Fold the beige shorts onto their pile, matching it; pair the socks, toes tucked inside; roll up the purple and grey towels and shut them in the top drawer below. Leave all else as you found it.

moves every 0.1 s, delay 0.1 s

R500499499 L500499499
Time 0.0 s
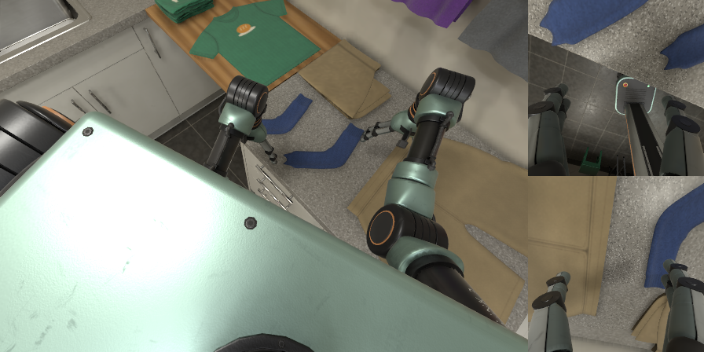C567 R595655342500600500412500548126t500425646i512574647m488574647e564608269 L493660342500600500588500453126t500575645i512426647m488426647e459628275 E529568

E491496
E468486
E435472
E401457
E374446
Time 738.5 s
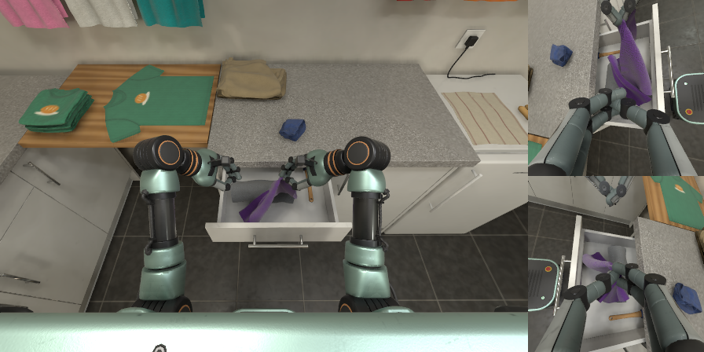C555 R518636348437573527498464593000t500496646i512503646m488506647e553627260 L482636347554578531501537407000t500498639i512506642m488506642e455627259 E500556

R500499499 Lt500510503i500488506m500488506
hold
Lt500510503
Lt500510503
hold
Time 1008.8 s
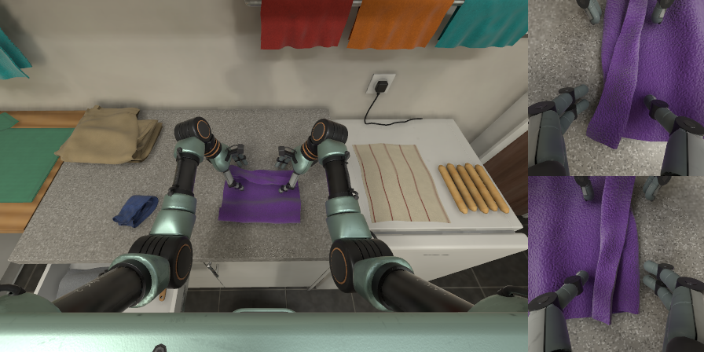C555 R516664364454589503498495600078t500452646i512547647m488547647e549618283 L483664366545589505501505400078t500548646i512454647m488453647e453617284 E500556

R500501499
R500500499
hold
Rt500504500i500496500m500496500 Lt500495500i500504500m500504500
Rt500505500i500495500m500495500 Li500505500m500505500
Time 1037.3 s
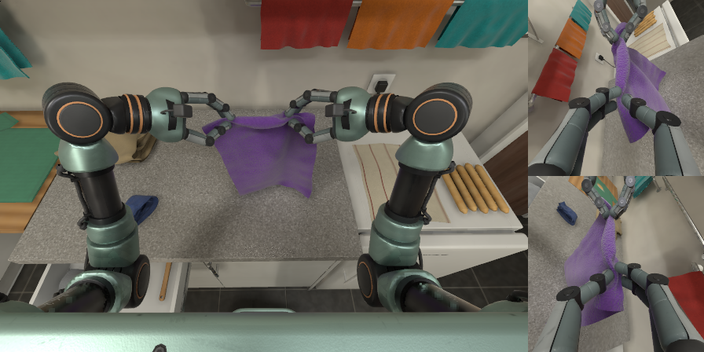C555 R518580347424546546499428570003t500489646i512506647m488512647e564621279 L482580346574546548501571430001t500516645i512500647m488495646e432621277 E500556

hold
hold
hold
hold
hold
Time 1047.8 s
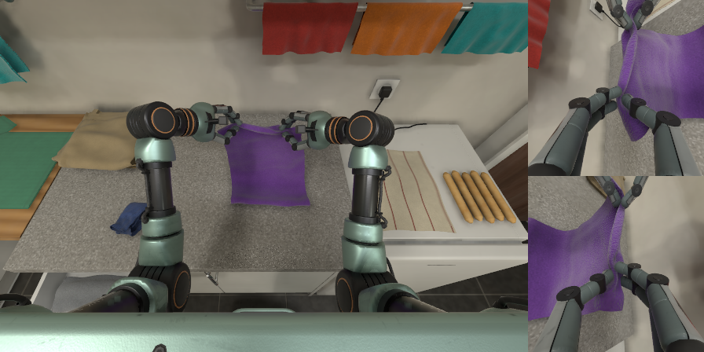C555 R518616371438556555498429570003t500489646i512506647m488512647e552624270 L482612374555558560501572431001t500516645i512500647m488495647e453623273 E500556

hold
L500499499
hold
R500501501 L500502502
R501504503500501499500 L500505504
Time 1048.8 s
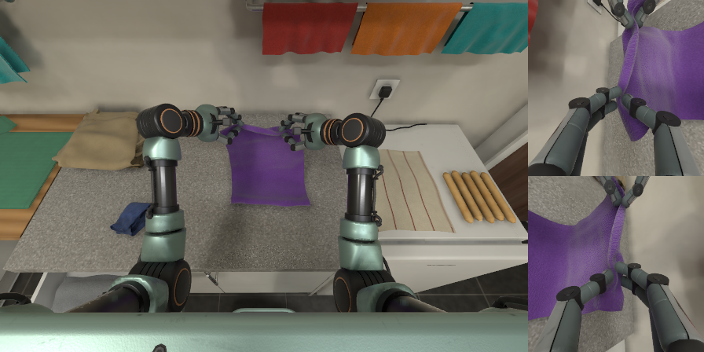C555 R518623377442557558499428570003t500489646i512506647m488512647e550624271 L482620380554558561501572430001t500516645i512500647m488495647e453622274 E500556

R501512510500502498500 L500514511
R501513510500502498500 L501514512501499501500
R500513510500502499500 L500514513
R500513510500502499500 L500513512500499501500
R501512511501502498500 L500514512500499501500
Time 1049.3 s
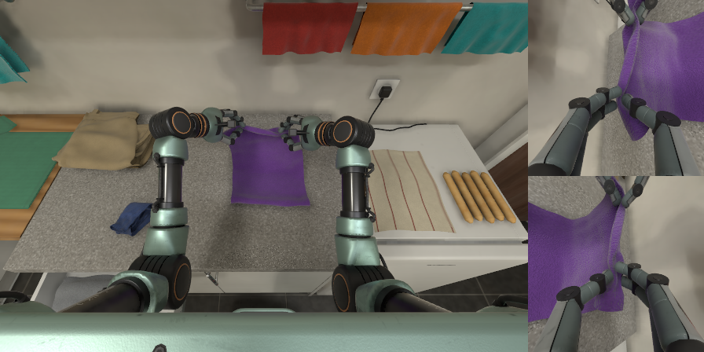C555 R518630383445559559499429570003t500489646i512506647m488512647e550623273 L482627387552559562500572431001t500516645i512500647m488495647e453621277 E500556

R500513511501502498500 L501514512500499501500
R500512511 L500513512500499501500
R500512511500502499500 L500513513500499501500
R500513511500502498500 L500514513500499501500
R500513511 L500514513
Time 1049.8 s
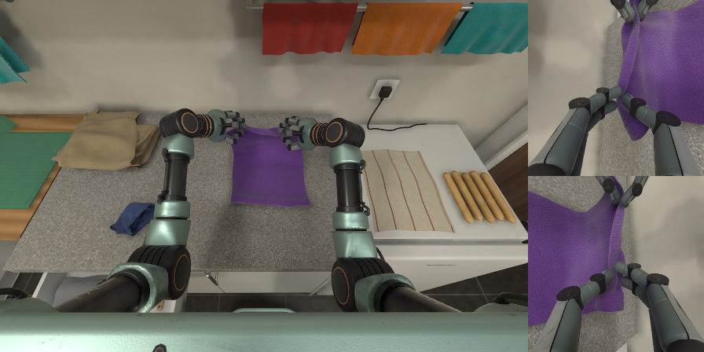C555 R518637389449560561499428570003t500489646i512506647m488512647e550622276 L483635394550560562500572430001t500516645i512500647m488495647e452619281 E500556

R500512511501501499500 L499513512501499501500
R501512511501501499500 L499513512
R500512511500501499500t500510496i500490496m500492497 L500513512500499501500
R500512512500501499500t500512495i500489495m500491496 L500514513500499501500
R501512511t500513494i500488495m500490496 L500513513500499501500t500493497i500506497
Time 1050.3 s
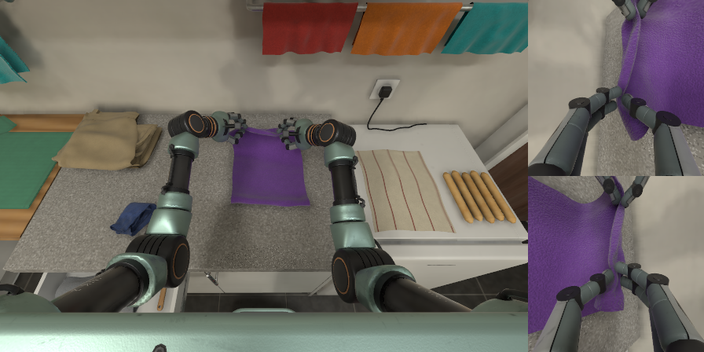C555 R518644396450561562499428570003t500489646i512507648m488512647e550619280 L483643402549560563500572431001t500516645i512500646m488495647e452616285 E500556

R501511511t500512495i500489495m500491496 L500513512
R501512511t500513494i500488494m500490496 L500513512
R500512511t500515494i500486494m500489496 L499513512
R500511510t500516492i500485493m500488495 L499513512
R500508508t500517492m500487495 L500510510t500491497i500507497m500507497
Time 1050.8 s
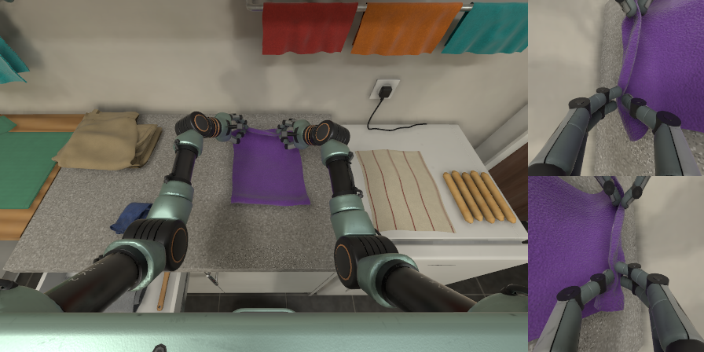C555 R518651402451561562499428569003t500489646i512507648m488512647e552616286 L482651409549561563500572430001t500516645i512500646m488495647e451612292 E500556

R501506506 L500507506t500489496i500508496m500508496
L500503503t500490496
Lt500494498i500505498m500505498
R500499498t500515493m500488495
Rt500513494i500487494m500490496 Lt500492497i500507497m500506497
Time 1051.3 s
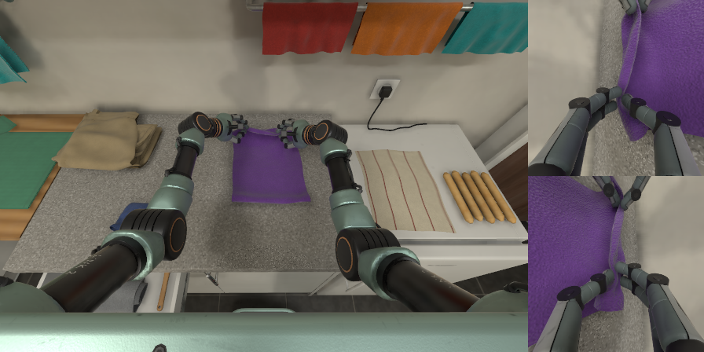C555 R518653404451561562499428569003t500489646i512507648m488512647e552615288 L482653411548561563500572431001t500516645i512500646m488495647e450610294 E500556

Rt500512495i500488495m500491496 Lt500493497i500506497m500505497
Rt500508497i500491497m500494498
Lt500493498
Ri500491496 Lm500505498
hold
Ri500491496
R500499499502500500500 L500499499502500500500
R500499501504501500500 L500499501504500500500
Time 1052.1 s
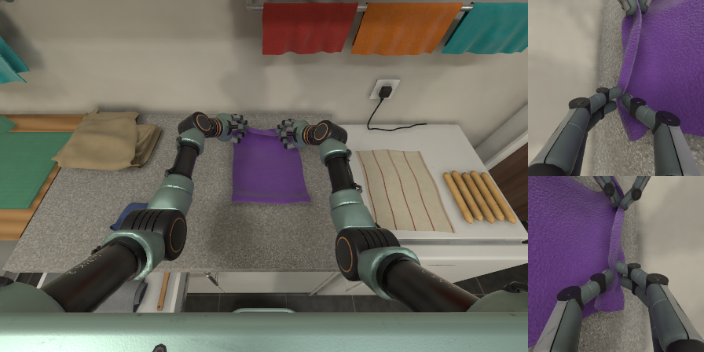C555 R518653404451560563499427569003t500489646i512507648m488512647e552615287 L483653411548560564500572431001t500516645i512500646m488494647e450610294 E500556

R500500502506500500500 L500500502506500500500
R500500503508500500500 L500501503508500500500
R501501503509500500500 L500502503509500500500
R500502503509500500500 L500501503510499500500
R500503503509500500500 L500503503509499500500
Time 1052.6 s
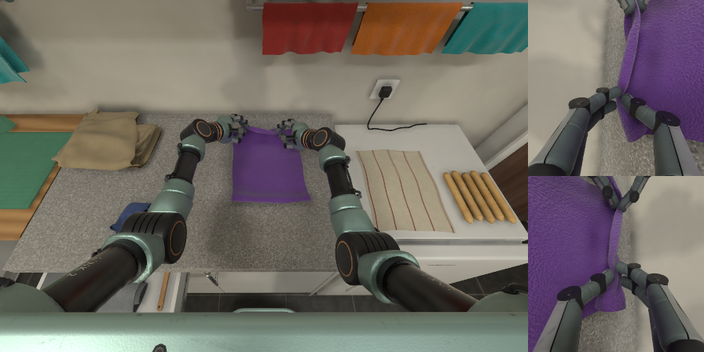C555 R518654407451551571500419558003t500489646i512507648m488512647e552616286 L483654413548551571500581442001t500516645i512500646m488494647e450611293 E500556

R500505502509500500500 L500506503508500500500
R501507501507500500500 L499506503507500500500
R501508501506500500500 L499507501506500500500
R501505501505500500500 L499505500505500500500
R501504500 L499503499
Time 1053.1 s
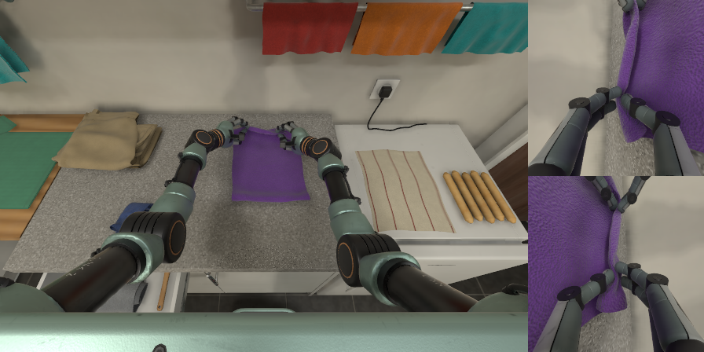C555 R518658408451542576500412548003t500489646i512507648m488512647e553617285 L483658415548542577500588452001t500515645i512500646m488494647e450610293 E500556

R501501499502501500500 L499501499502499500500
hold
R500499498500500500500t500509496m500493497
Rt500511496i500489495m500492497 L500498498t500492497i500507497m500507497
Rt500512494i500487494m500490496 Lt500490496i500508496m500509496
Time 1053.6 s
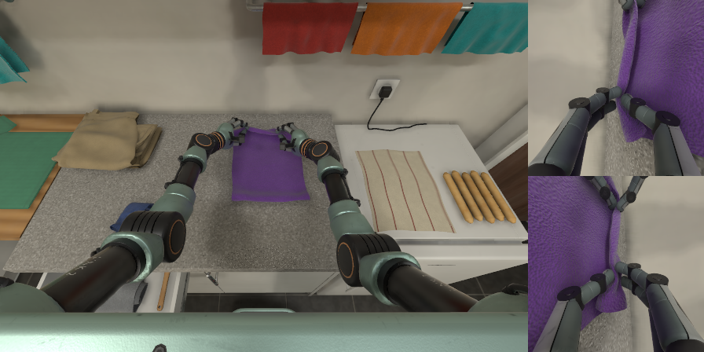C555 R518658409451541577500412547003t500490646i512507648m488512647e553617286 L482658415548541578501588453001t500515645i512500647m488494647e450610294 E500556

Rt500514493i500486493m500489495 Lt500488495i500510495m500510495
R500498496t500511495i500488494m500491496 L500498497t500487494i500511494m500511494
R500498494 L500498494499500500500t500485493i500512493m500512494
R500499492499500500500t500513494i500487494m500490496 L500499491
R501499491498500500500t500514493i500485493m500489495 L500500489499501500500i500512494
R501500491498500500500t500511496i500488495m500492497 L500500489498500500500
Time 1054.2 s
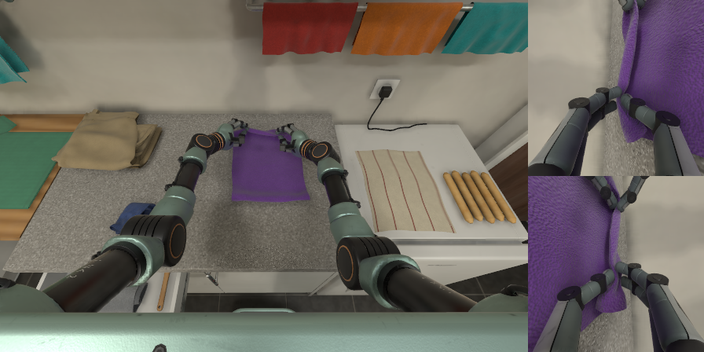C555 R518659407451542577500412548002t500490645i512507648m488512647e553618283 L483659413548542577501588452000t500515645i512500646m488495646e450613291 E500556

R500501491497500500500t500508497i500491496m500494498 L499500489497500500500
R500500491496500500500i500490496m500493498 L500500490496500500500
R500500491495500500500 L500501490495500500500t500487494i500511494m500511495
R500501491493500500500 L500500489493500500500t500492497i500508497m500507497
R500501491492500500500m500493497 L500501489492500500500t500494498i500506498m500505498
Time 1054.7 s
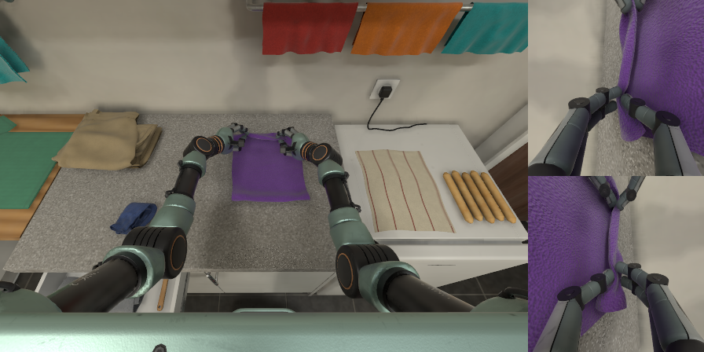C555 R518660402451547573500416554003t500489646i512507648m488512647e552620281 L483660408548547574501584446000t500515645i512500646m488495646e451616287 E500556

R500501491492499500500 L500501490492500501500
R501502491492499500500 L500501490492500500500
R501500494493500500500 L500501492493500500500
R501500495494501500500 L499500494494500500500
hold
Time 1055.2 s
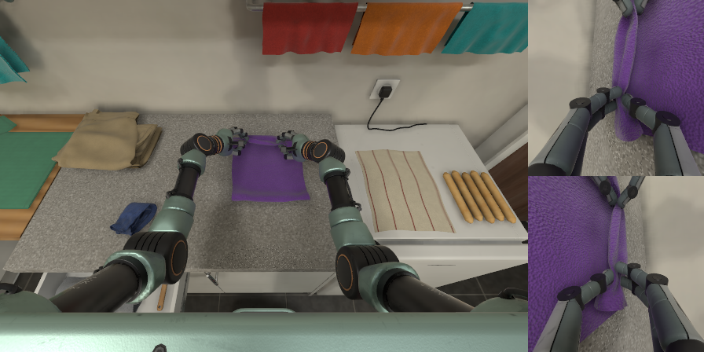C555 R518661399451558566500425566003t500489646i512507648m488511647e552619281 L482661404548558566501575434001t500516645i512501647m488495647e451616286 E500556

L499499498
hold
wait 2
R500499497 L500499496
R500499495499499500500 L500499493499500500500
R500499493 L500499490
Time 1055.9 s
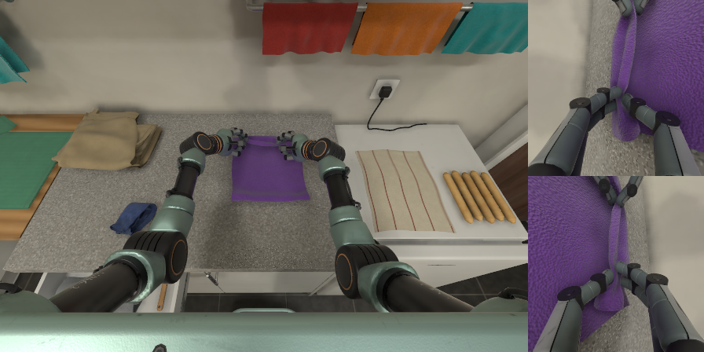C555 R518661398451559564500426567003t500489646i512507648m488511647e552620280 L482661402548559565501574433001t500516645i512501647m488495647e451617285 E500556

R501499493499500500500 L500499491499500500500
L500499494
hold
hold
hold
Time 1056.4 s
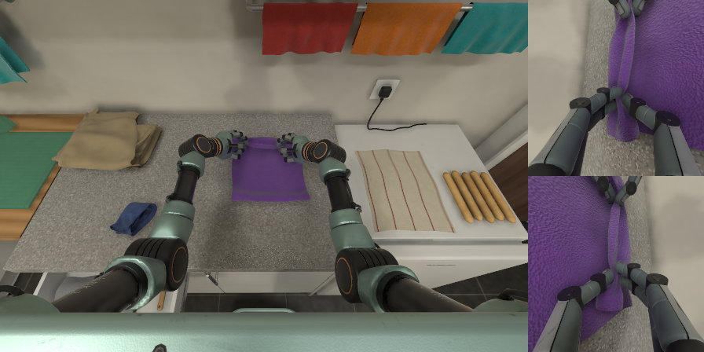C555 R518662396451559564500427568003t500489646i512506648m488511647e552620279 L482662400548559565501574432001t500516645i512501647m488495647e451618283 E500556

R500498499499500500500t500507497i500493497m500495498 L500498499499500500500t500494498i500503498m500503498
R500496498497500500500t500501498i500501498m500500499 L500497499497500500500t500498499i500494499m500496499
R500495498497500500500t500493499i500509498m500506499 L500496499497500500500t500503500i500484500m500489500
R500496498497500500500t500491500i500512499m500507500 L500496498497500500500t500505500i500482500m500488500
R500497497497500500500t500491500i500511500m500507500 L500496497i500484501m500489501
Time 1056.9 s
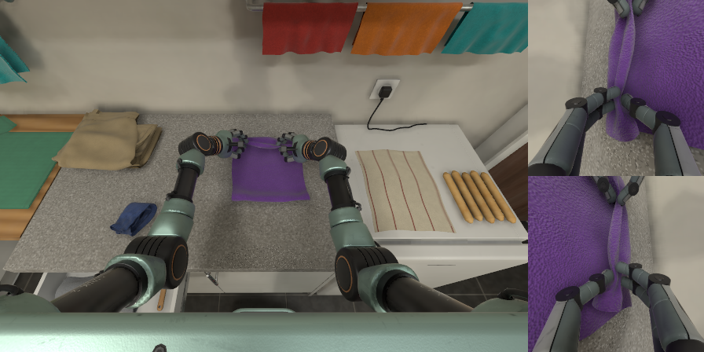C555 R518661396451562562500429571014t500484645i512513646m488516646e552620280 L482661400548562562501571429013t500518645i512489646m488486646e451617284 E500556

R500496496t500496500m500504500 L500495496498500500500i500492500m500494500
R500494495498500500500i500502500 L500494495497500500500i500497500m500498500
R500492494497500500500 L500491494497500500500
R500490494497500500500 L500490494497500500500
R500491493497500500500 L500492493497500500500
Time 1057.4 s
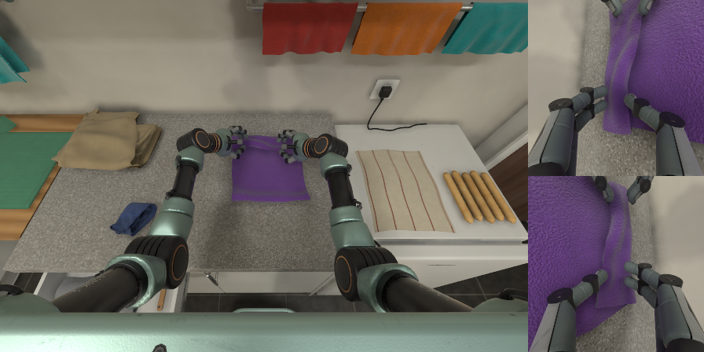C555 R518658394451564559500432574023t500479645i512519647m488520646e551620280 L482658398548564560501568426023t500520645i512481646m488481647e451618283 E500556

R500492493497500500500 L500492493497500500500
R500492493497500500500 L500492492
R500492494 L500492494498500500500
R500492495498500500500 L500493495497500500500
R500492496497500500500 L500491496497501500500
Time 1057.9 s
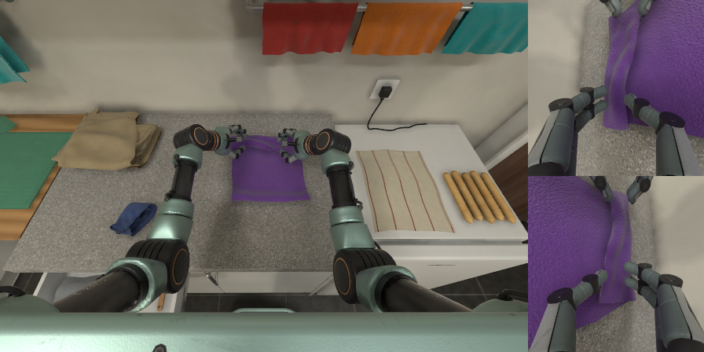C555 R518654391451567556500436577023t500479645i512519647m488520646e551620279 L482654395548567556501564423023t500521645i512481646m488481647e452618282 E500556

R500492497497500500500 L500492496497501500500
R500495497
hold
hold
L500498499
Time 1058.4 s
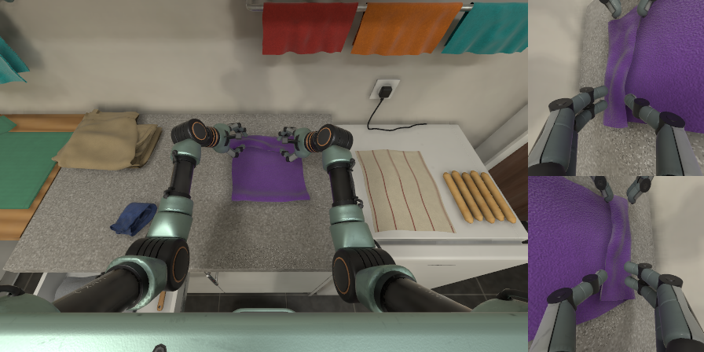C555 R518652390451569554500438579023t500479645i512519647m488520646e551620279 L482653394549569554500562421023t500521645i512481646m488481647e452618283 E500556

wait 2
R499500499498500500500t500505500i500495500m500496500 L501500499499499501500t500496500i500504500m500505500
R498502500496500499500 L503502500497499501500
R497504500494501498500m500496500 L505504501494499502500t500496500i500504500
R496505500493501498500t500502499i500498499m500499499 L505505502492499502500t500496499i500503499m500503499
R495505500492501498500t500507498i500494498m500495499 L505504502492499502500t500499500i500501500m500501500
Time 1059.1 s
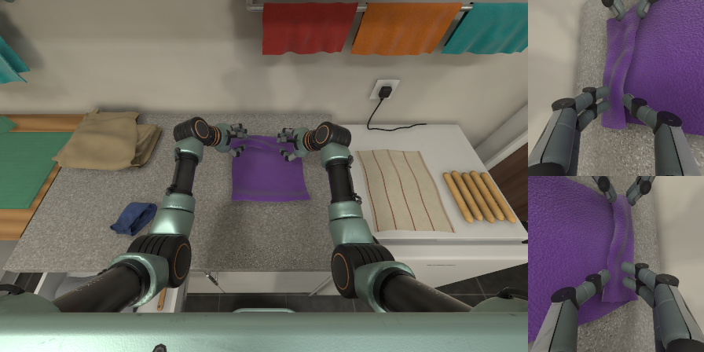C555 R517654390453573550499443582014t500484645i512515647m488516646e549618282 L483654395546573550500557418014t500516645i512485646m488485647e453615286 E500556

R496504500492502498500t500502500i500498500m500499500 L504504502492499502500t500496499i500503499m500504499
R497504500492502497500t500505498i500496499m500496499 L503505501492498502500t500501500i500499500m500499500
R498504500492501497500t500497501i500503501m500501501 L502504501492498503500t500501501i500500501
R498504500492501498500 L502504500492499503500i500499501m500498501
R499505500493501498500t500496502 L502504500493499502500
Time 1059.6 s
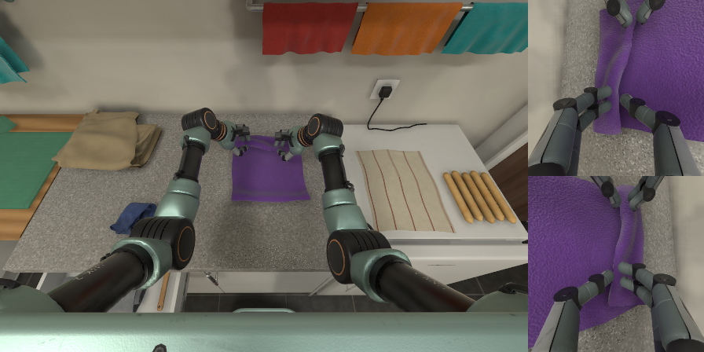C555 R516657391457582539499456590008t500487644i512512646m488513646e548614289 L485657396542581540501544410013t500515645i512486646m488486646e455610293 E500556

R499506500 L501507500496499501500
R500507499 L500507500
R500508499500500500500 L500508499
R500508499 L500507499
R500505500 L500506499
